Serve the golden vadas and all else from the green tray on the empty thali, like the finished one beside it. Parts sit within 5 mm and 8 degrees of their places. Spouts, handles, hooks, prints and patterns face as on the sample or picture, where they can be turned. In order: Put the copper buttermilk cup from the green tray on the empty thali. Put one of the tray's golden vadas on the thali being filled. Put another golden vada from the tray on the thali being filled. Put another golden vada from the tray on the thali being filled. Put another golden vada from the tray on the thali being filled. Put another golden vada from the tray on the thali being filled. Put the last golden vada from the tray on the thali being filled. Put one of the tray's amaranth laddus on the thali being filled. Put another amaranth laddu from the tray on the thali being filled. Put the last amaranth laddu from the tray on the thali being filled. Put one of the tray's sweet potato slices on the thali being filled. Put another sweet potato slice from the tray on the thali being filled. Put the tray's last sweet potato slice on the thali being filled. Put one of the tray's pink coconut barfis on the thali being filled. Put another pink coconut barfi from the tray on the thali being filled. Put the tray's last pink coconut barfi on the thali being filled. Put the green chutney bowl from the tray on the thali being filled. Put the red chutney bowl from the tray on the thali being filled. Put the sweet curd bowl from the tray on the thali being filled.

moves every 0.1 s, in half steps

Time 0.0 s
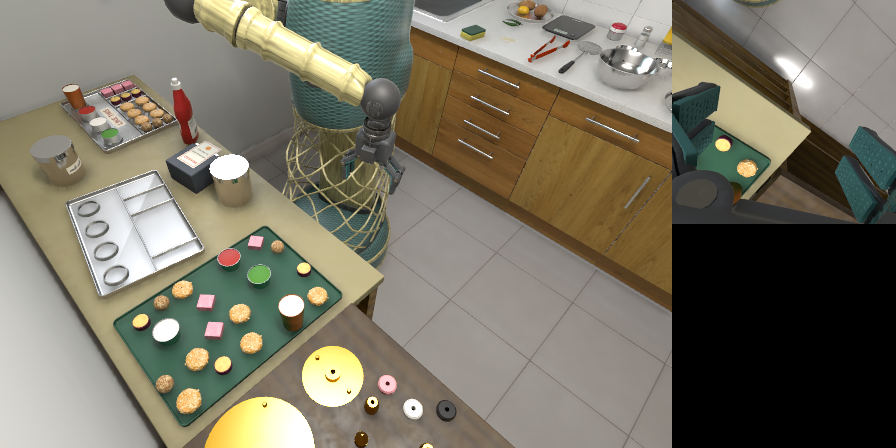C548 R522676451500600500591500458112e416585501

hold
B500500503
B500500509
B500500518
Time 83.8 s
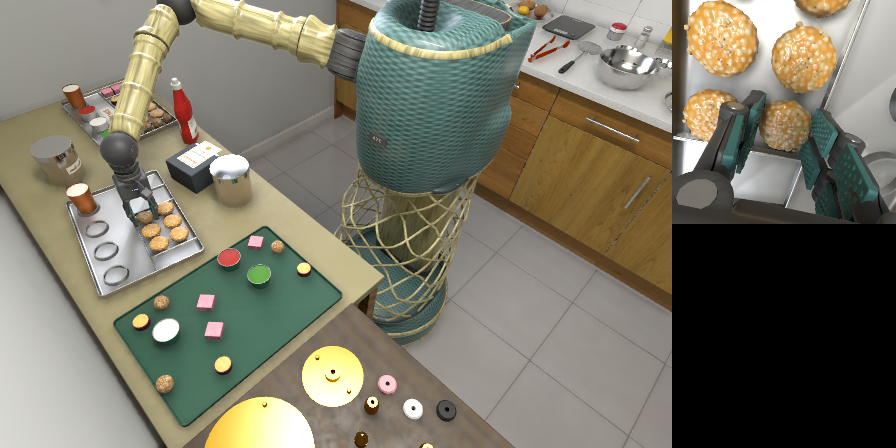C548 R358724464495600497415495447046e383617573

R499502502500518500500
R500504500500506500508
R502502501500502500500e499510504
Re499510504
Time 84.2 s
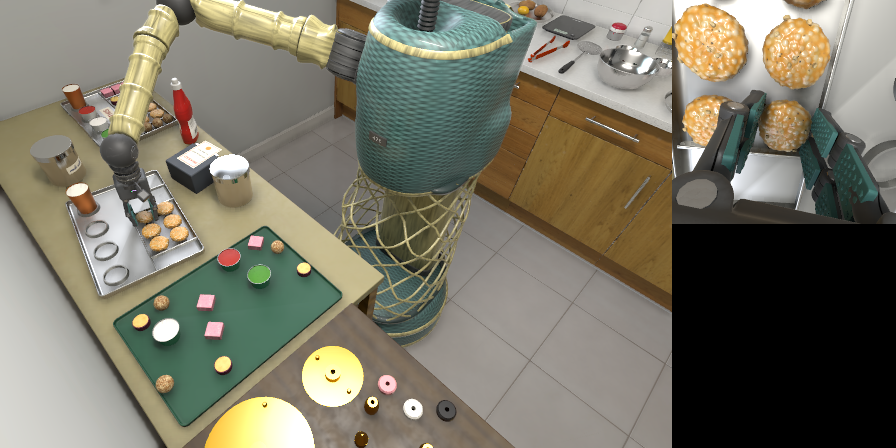C548 R358725464495600498411495454046e383617573

hold
hold
hold
hold
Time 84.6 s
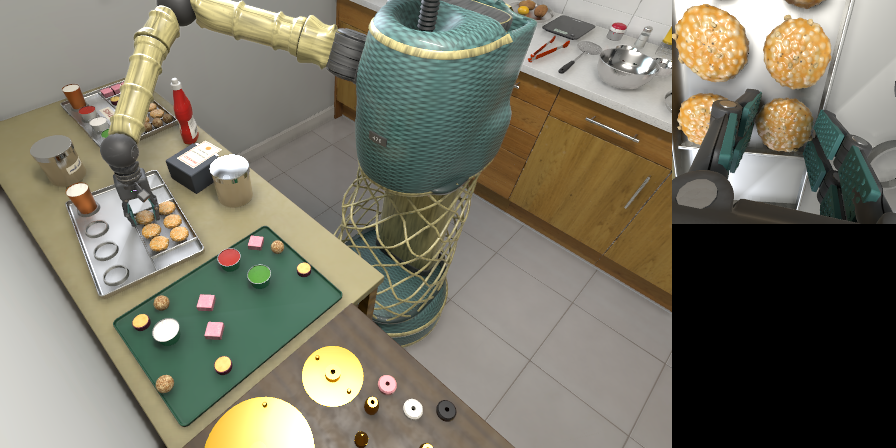C548 R358725464495600498411495455054e383618573

hold
R501490498
R501478498
R502458501
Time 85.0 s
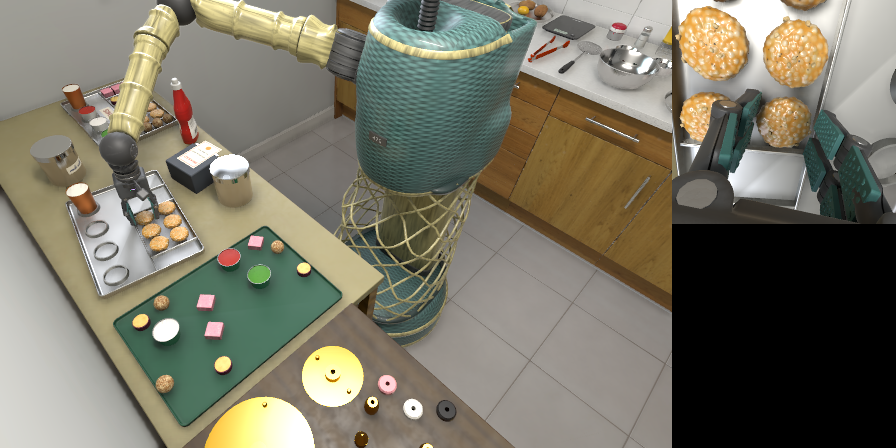C548 R358723464495600498411495455054e383617574

R504446495500498500500
R516452463500490500500
R530468428500482500500
R537484409500472500500
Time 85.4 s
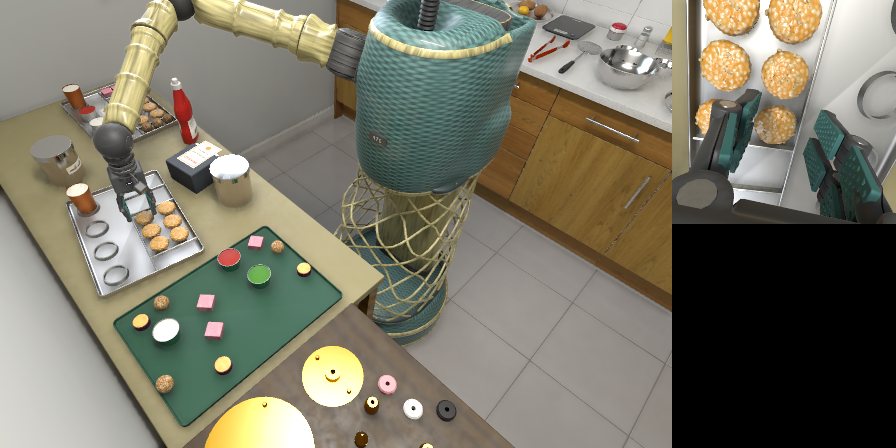C548 R361713456495600497415494448054e384613569

R539492410499466502500
R539494410499464502500
R539498410497464501500
R540498406497462501500
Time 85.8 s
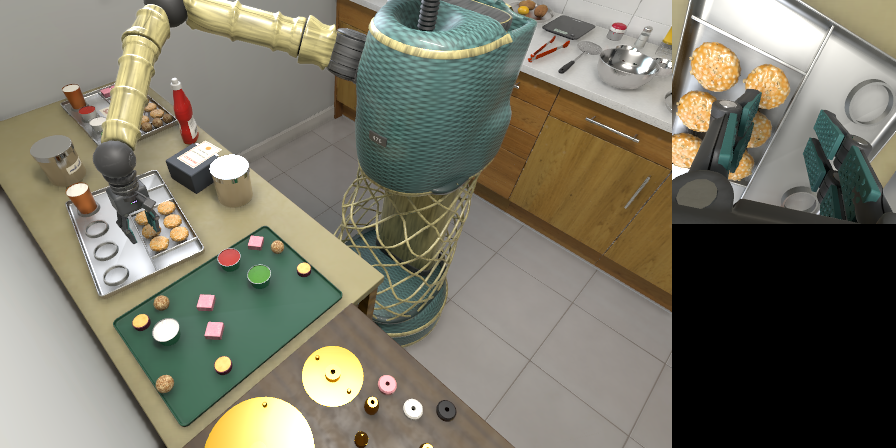C548 R370712436496600495432493427054e383610551

R540498406497462501500
R540498406497462501500
R540500408499464502500
R540500408499464502500
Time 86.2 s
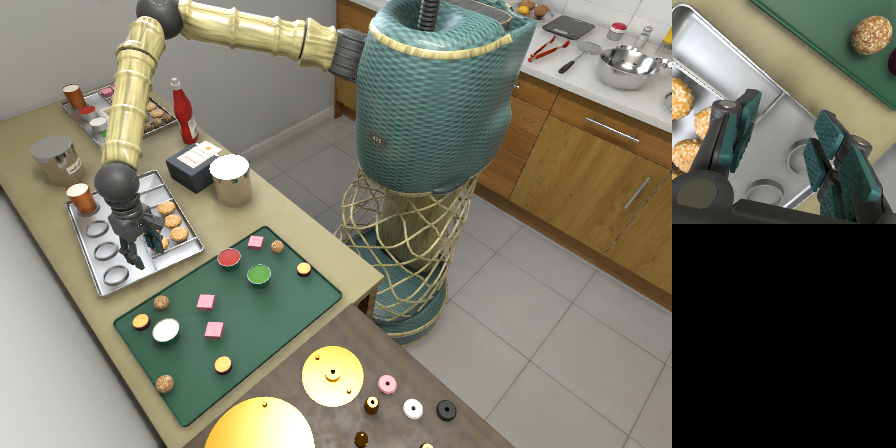C548 R379712416496600494455493411054e384610532

R538498407497464501500
R539498410497464501500
R539498410497464503500
R540500408497464503500
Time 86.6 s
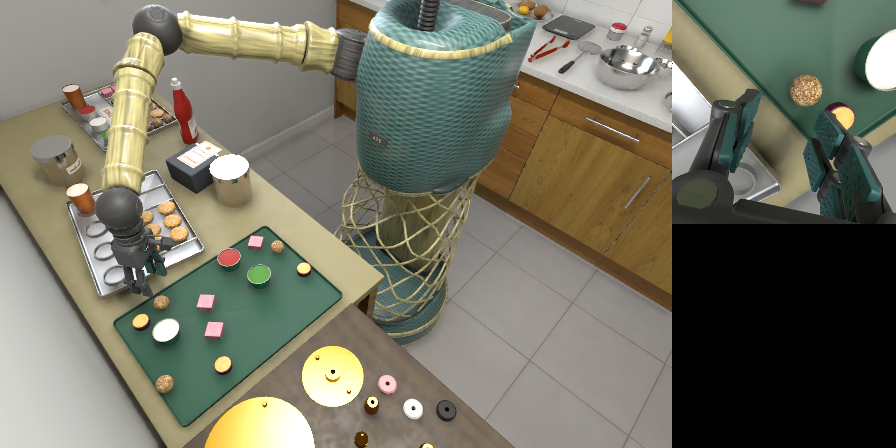C548 R387712396497600492482492402054e387613513

R540500408499464502500
R540500408499464502500
R539500410499462504500
R539500410497462503500
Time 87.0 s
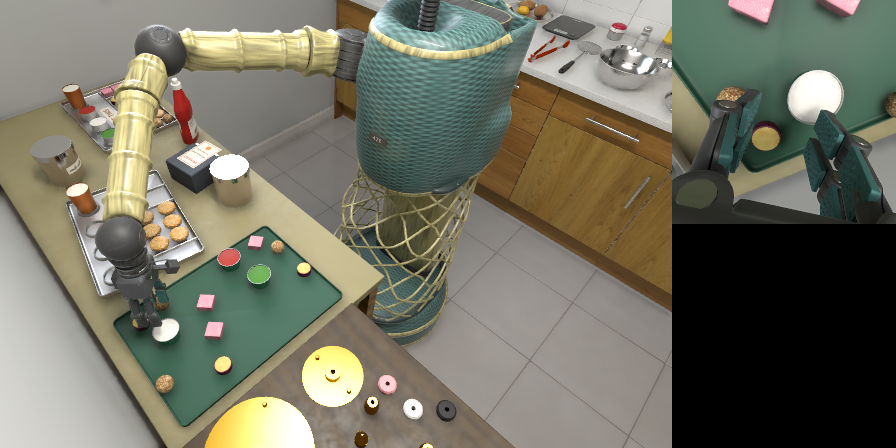C548 R396712375498600491510491401054e394617495

R539500410497464503500
R538502407499464504500
R537504409499464504500
R537506416499464504500
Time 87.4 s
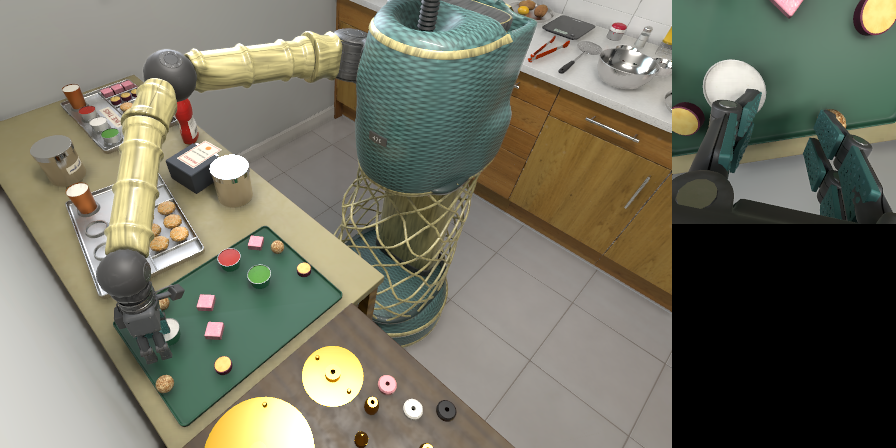C548 R404713355499600490538491408054e403623477

R530510428499466504500
R522514446499472504500
R512518468497480501500
R505512487497490501500
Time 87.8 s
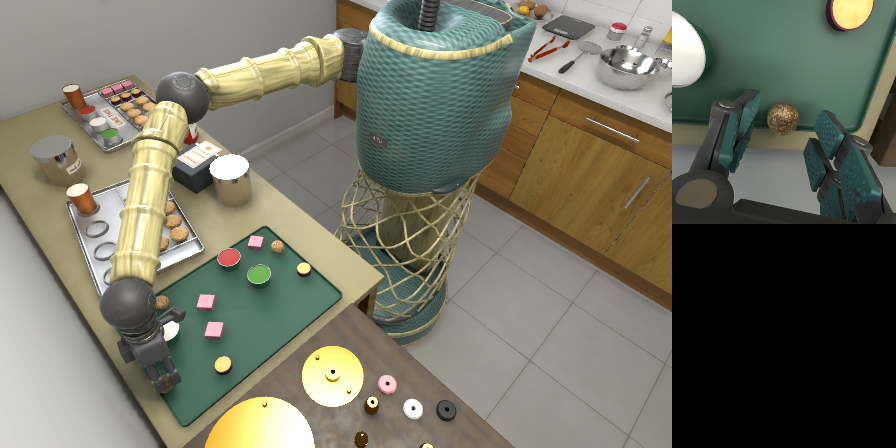C548 R410716343500599490557492418054e411630466

hold
hold
R502498501500500500500
R500502500
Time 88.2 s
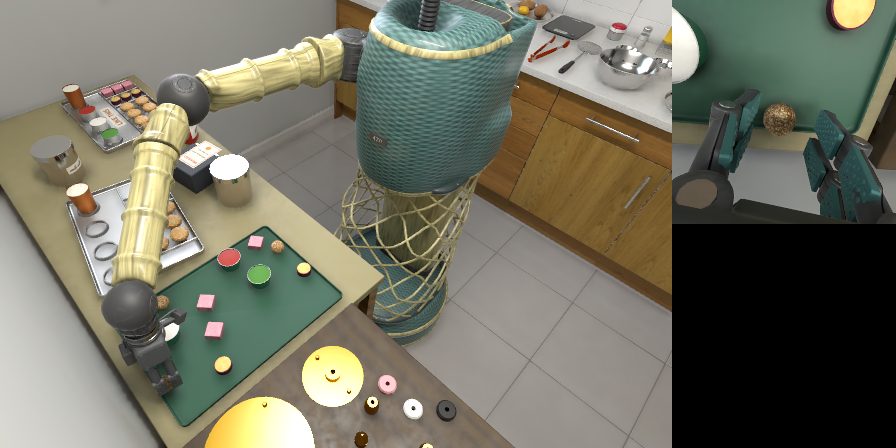C548 R410717342500599489558491419054e411630465

R500518500
R497534501
R497534501
R500522500
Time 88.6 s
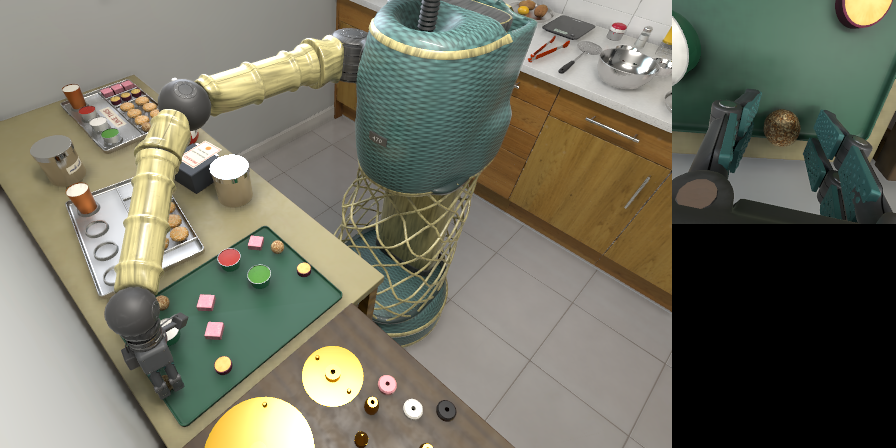C548 R409722342500599489558491419054e411633465

hold
hold
R500500500500500500479
hold
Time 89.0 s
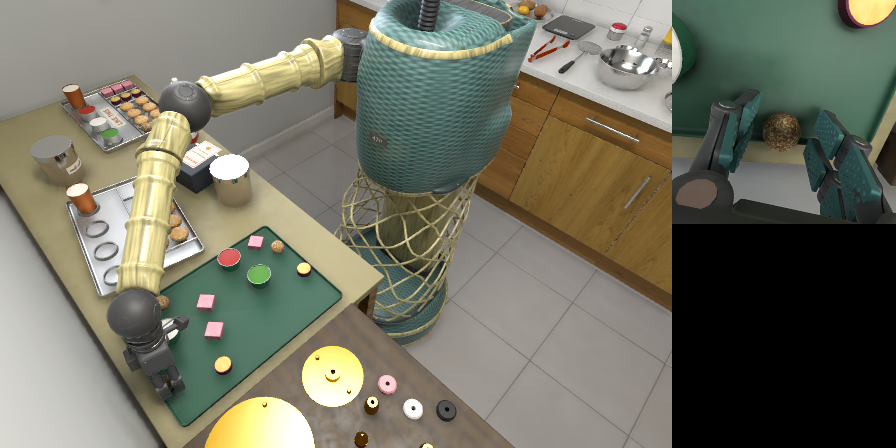C548 R410723342500599489558491419052e411634465

R503500499
hold
hold
hold
